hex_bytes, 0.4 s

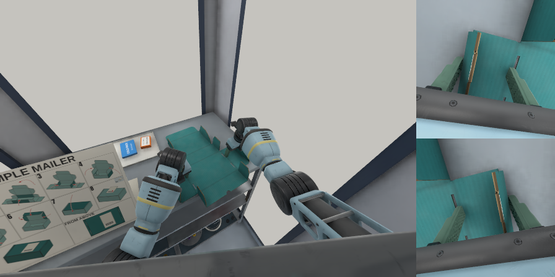R 131 582 539, -16 97 17, 84 4 54, 72. L -135 582 366, -9 97 23, 83 -5 56, 72. Base. Head -5 42. Camera 598, 0 67 74, 100 0 0

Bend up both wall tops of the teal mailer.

81C7EB76480B86E7F45C781D8187627F98627F75C7800800800800800
